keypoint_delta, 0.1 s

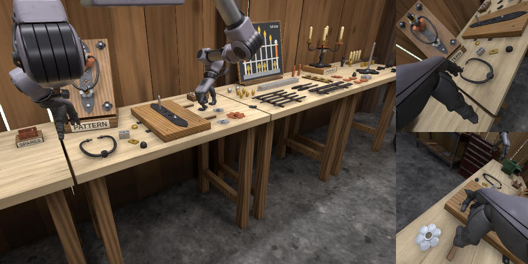R 42 423 1166, 16 98 -13, -71 3 -71, 20, tips 15 22 109, 23 72 110, 5 43 74, -11 40 66, -27 37 60. L -448 349 784, 0 100 0, 6 0 -100, 96, tips 15 12 123, 26 -105 124, 5 -106 125, -16 -106 122, -40 -102 103. Base. Camera 1323, -1 43 90, 100 3 0

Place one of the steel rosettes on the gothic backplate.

R543508495503499495512498499t501501499i500499500m500500498r500500498l500500499 L500500500500500500500500500 B500500500
